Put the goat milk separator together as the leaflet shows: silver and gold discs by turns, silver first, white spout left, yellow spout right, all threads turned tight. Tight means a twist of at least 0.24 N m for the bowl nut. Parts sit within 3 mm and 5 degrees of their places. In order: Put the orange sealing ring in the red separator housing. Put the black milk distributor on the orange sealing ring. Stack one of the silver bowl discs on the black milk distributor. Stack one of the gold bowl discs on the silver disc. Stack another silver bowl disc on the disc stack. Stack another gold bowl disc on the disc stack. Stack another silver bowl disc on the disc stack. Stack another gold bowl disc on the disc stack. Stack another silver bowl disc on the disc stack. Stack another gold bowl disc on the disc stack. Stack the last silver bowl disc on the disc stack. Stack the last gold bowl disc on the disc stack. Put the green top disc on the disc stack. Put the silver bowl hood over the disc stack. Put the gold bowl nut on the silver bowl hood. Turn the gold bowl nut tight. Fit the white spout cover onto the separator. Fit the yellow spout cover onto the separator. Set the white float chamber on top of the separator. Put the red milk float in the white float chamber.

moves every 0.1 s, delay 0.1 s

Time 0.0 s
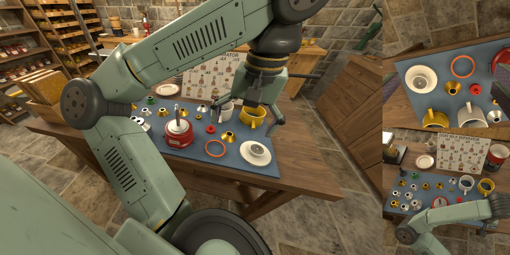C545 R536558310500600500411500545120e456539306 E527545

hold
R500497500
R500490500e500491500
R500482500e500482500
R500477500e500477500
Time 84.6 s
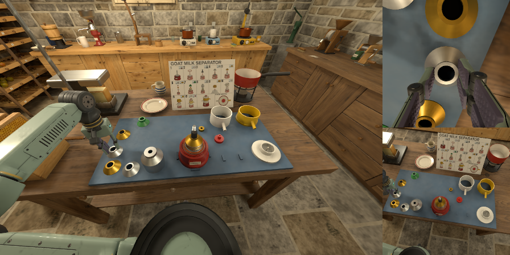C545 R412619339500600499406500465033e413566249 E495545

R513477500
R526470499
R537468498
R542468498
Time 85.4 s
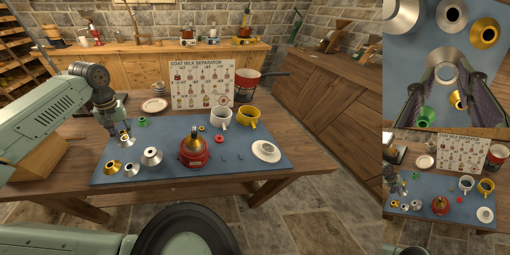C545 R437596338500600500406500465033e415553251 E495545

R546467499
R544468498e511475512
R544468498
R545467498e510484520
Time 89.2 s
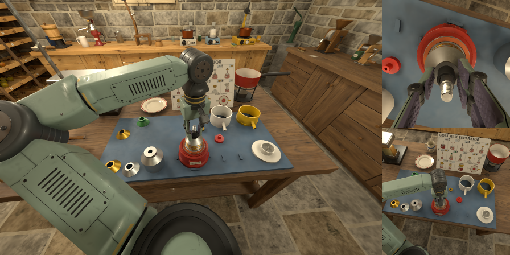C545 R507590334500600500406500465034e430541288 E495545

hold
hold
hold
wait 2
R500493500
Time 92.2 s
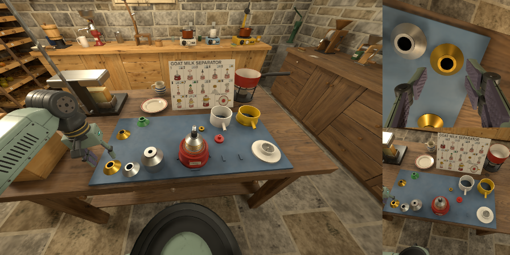C545 R418607318501600500406501465056e415563229 E495545

hold
hold
R500499501
hold
hold
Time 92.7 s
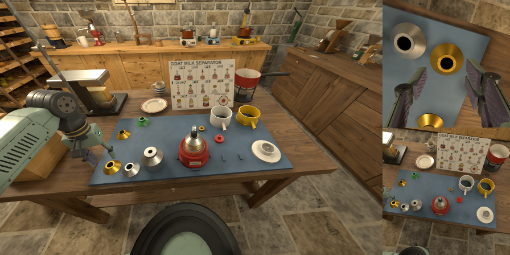C545 R418607318500600500406500465056e415563230 E495545

hold
R500506501
R500513501
R500522501
R499527501
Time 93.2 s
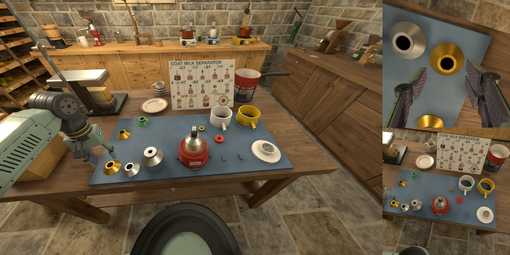C545 R418609319500600500406500465056e415564230 E495545

R499525501
R500517501500500501500
R500508500
hold
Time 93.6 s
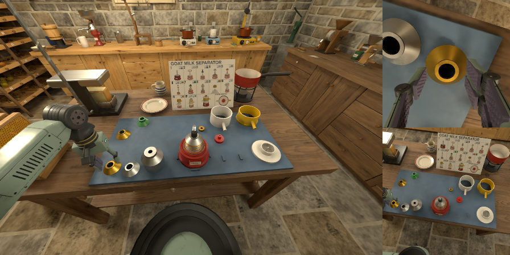C545 R418619319500600500406500465056e414569229 E495545

hold
R500500500500500500460
R500500500500500500460
R500500500500500500460
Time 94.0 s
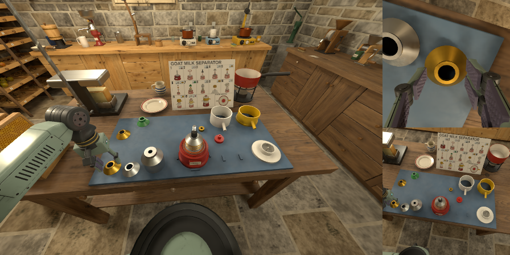C545 R418619319500600500406500465054e414569229 E495545

R500500500500500500460
R500500500500500500460
hold
hold
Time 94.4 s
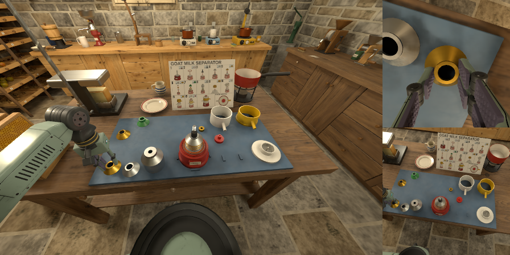C545 R418619319500600500406500465034e414569229 E495545

hold
hold
hold
R500495500
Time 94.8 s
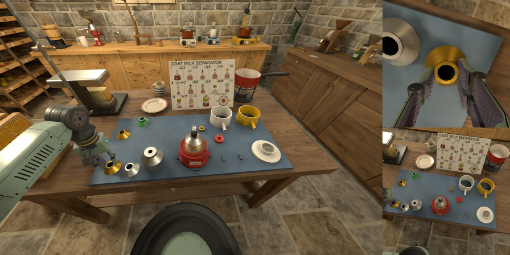C545 R418619319500600500406500465033e414569229 E495545

R501487500
R503476500
R508470501
R521467504
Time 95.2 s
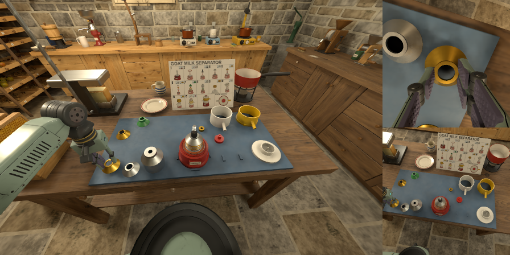C545 R419614319499600500406499465032e414566230 E495545

R535466507
R543467508
R544468508
R545468508
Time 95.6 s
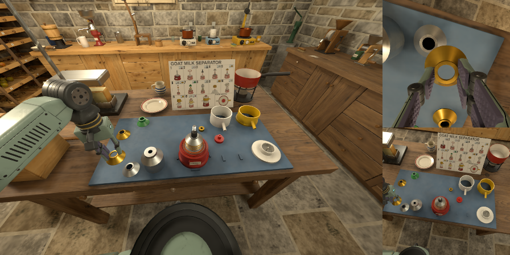C545 R430600321499600500406499465032e415558234 E495545

R545468508e506473521
R544469508e508472522
R545468508e509473524
R545469508e509477526
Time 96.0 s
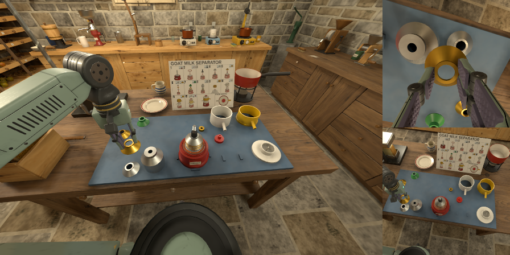C545 R449587324499600500406499465032e417547243 E495545

R546468509e508482532
R544469508e507489537
R545468509e509489540
R546471508e512488540
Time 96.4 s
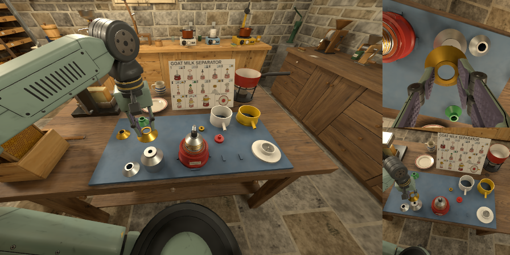C545 R467574328499600500406499465032e421539255 E495545

R548475509e517483538
R550484509e520480534
R551493509e520487537
R549504509e516498540
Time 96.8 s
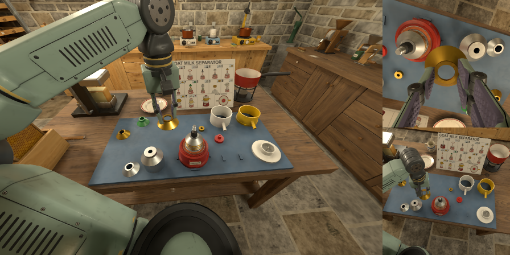C545 R487564331499600500406499465032e428532271 E495545

R544512508e515501536
R532513506e510506529
R520510503e505512523
R508505502e500512514
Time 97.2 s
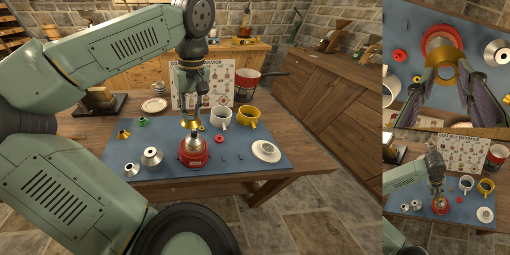C545 R505567334499600500406499465032e434532285 E495545

R502502501
R500500500
hold
hold
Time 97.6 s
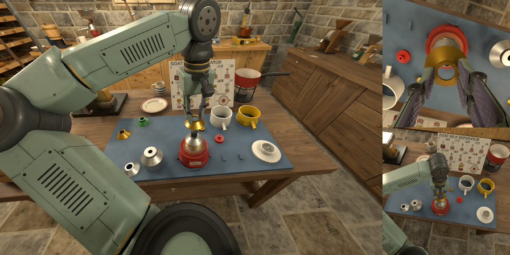C545 R507568335500600500406500465032e434535289 E495545

hold
hold
R499500500
hold
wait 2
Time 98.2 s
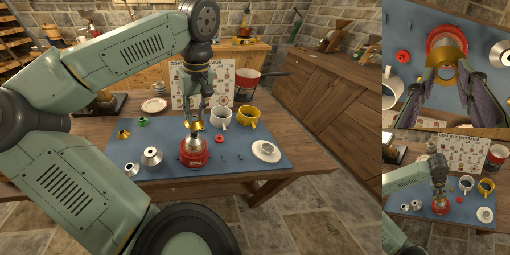C545 R507568335500600500406500465032e434535289 E495545

R500506499500500499500
R500512499500500497500
R500519499
R500523499
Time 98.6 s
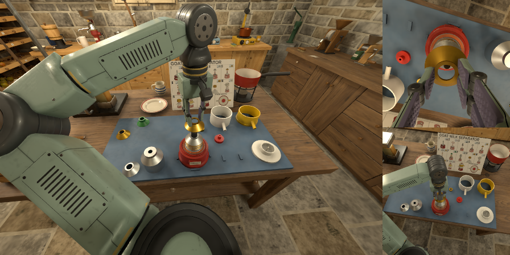C545 R507571334502600500406502465032e433537289 E495545

R500525500
R500526500
R500526500
R500524500
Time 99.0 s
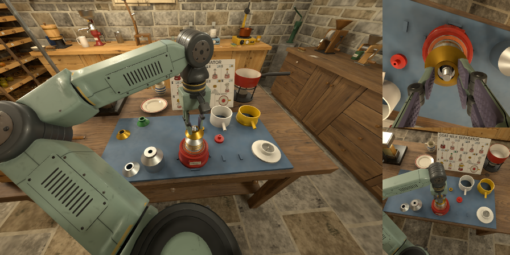C545 R507582334502600500406502465032e430542289 E495545

R500518500e497505498
R499513500
R500506500
R500502500500499500518
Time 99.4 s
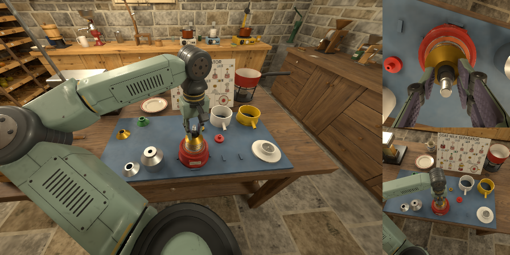C545 R507589334502600500406502465032e429544289 E495545

hold
R500501500500500500500
hold
hold
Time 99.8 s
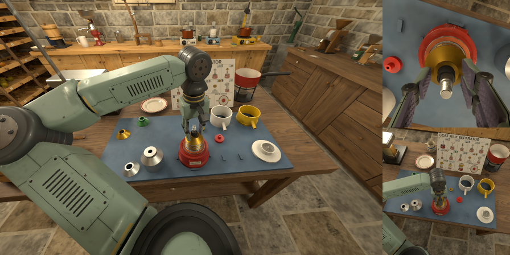C545 R507589334502600500406502465048e429544289 E495545

hold
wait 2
R500493500
R499485500500500500505
R498471499500499500500
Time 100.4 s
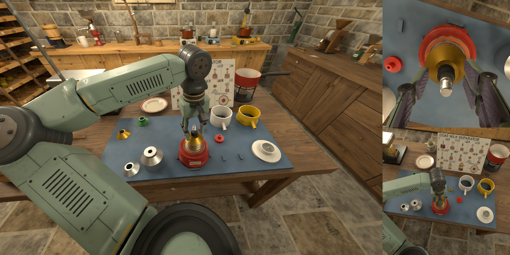C545 R507587334502600500406502465051e429544289 E495545

R493463498
R477471494500497501500
R460486489500496501500
R450502486500495500500e476516461
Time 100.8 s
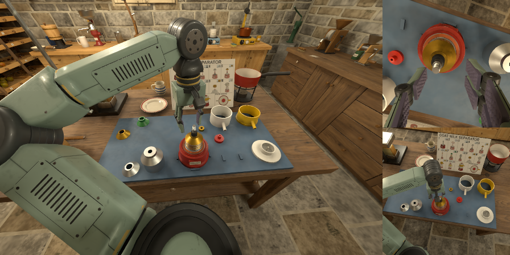C545 R500575333502600500407502462056e429540286 E495545

R448511486499495500500e476518457
R447516486499495501500e481509448
R448516487500496501500e487505447
R447516486500495501500e492500444
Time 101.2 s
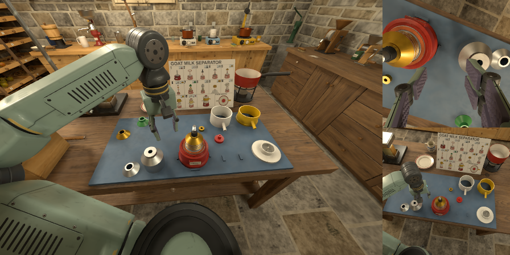C545 R479580327502600500410502456056e420547268 E495545

R448515486500495501500e494505450
R448515486500495501500e498503452
R448517486500496501500e500505455
R450522487499495501500e500509462
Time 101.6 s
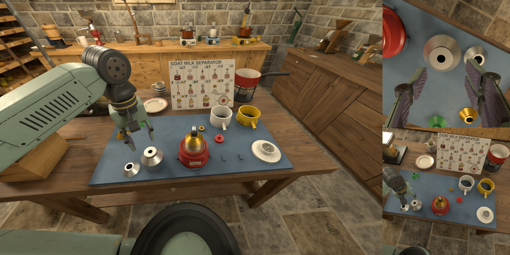C545 R458586321501600500413501450056e417549246 E495545

R456527488499495501500e498517471
R467535492500495501500
R478539494500496501500
R490533497500497501500
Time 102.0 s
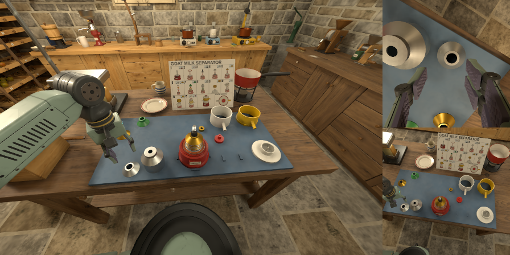C545 R441599317501600500417501444056e416555233 E495545

R496522499500498501500
R500511500
hold
hold
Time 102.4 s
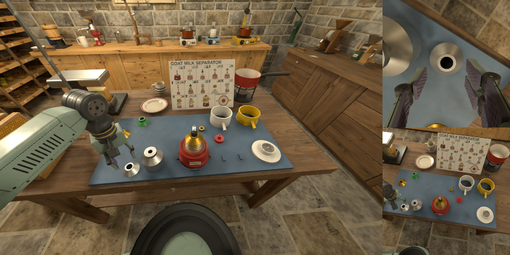C545 R440607316500600500418500443056e415561231 E495545

hold
R499505501
R499513501
R499522501500499500500
R499527500
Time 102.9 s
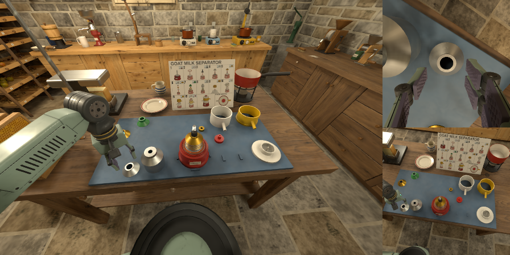C545 R439609317500600500418500443056e415562231 E495545

R500524500
R500517500
R500508500
hold
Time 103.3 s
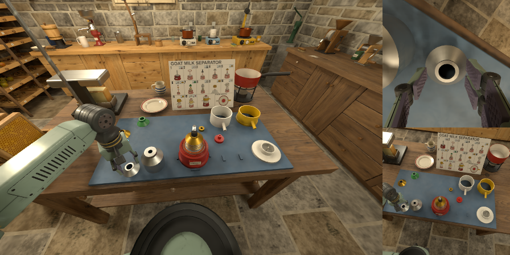C545 R439618317500600500419500442056e414566231 E495545

hold
R500500500501500501460
R500500500500500501460
R500500500500500500460
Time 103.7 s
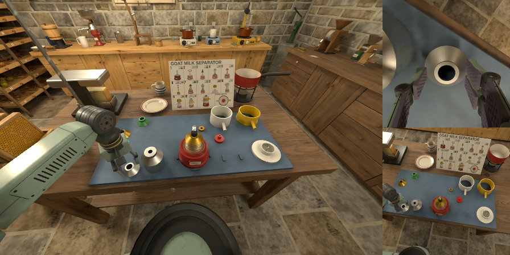C545 R439619317500600500419500442056e414567230 E495545

R500500500500500500460
R500500500500500500460
R500500500500500500464
hold
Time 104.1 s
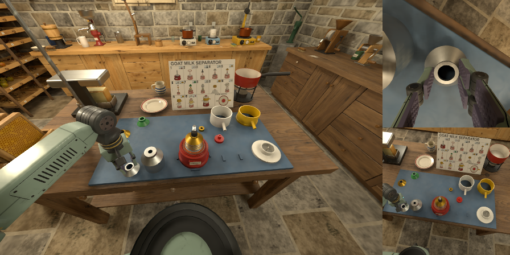C545 R439619317499600500419500442035e414567230 E495545

hold
hold
hold
R500494500
